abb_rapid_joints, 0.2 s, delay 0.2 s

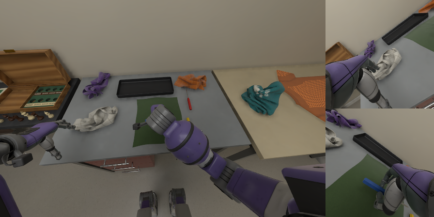R joints 34 9 -46 119 -11 -95 44, 409 2 859, 0 0 -100, 100 1 0, 4, tips 17 33 106, 18 60 108, 6 44 64, -11 43 57. L joints -20 45 37 139 48 -69 16, 315 359 925, 0 0 -100, -100 0 0, 96, tips 15 12 123, 21 -106 124, 4 -106 125, -13 -107 122. Torso joints 465. Base. Head -5 55. Camera 143 -6 1341, 57 -5 -82, -9 -100 0
T_ROB_R: MoveAbsJ [34.5,9.0,-45.7,119.0,-11.2,-94.9,43.6], vmax, fine, tool0;
T_ROB_R: g_MoveTo 4.3;
T_ROB_R: Set_thumb [17.1,32.7,106.2];
T_ROB_R: Set_index [18.2,59.6,107.5];
T_ROB_R: Set_middle [6.2,44.4,64.5];
T_ROB_R: Set_ring [-10.6,42.5,57.0];
T_ROB_L: MoveAbsJ [-20.1,44.9,36.9,139.2,48.3,-68.9,16.0], vmax, fine, tool0;
T_ROB_L: g_MoveTo 96.0;
T_ROB_L: Set_thumb [15.0,12.0,123.1];
T_ROB_L: Set_index [21.1,-105.7,124.2];
T_ROB_L: Set_middle [4.0,-106.2,125.3];
T_ROB_L: Set_ring [-12.6,-106.9,121.5];
Set_torso [464.6];
Set_base [0.0,0.0,0.0];
Set_head [-4.9,54.9];

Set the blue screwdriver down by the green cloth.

T_ROB_R: MoveAbsJ [34.5,11.9,-48.8,113.1,-11.1,-88.6,49.9], vmax, fine, tool0;
T_ROB_R: g_MoveTo 0.7;
T_ROB_R: Set_thumb [16.8,34.5,104.5];
T_ROB_R: Set_index [18.9,56.0,106.1];
T_ROB_R: Set_middle [6.2,44.5,64.5];
T_ROB_R: Set_ring [-10.6,42.6,57.0];
T_ROB_L: MoveAbsJ [-20.2,44.9,36.9,139.2,48.3,-68.8,15.9], vmax, fine, tool0;
Set_base [-0.1,0.1,0.0];
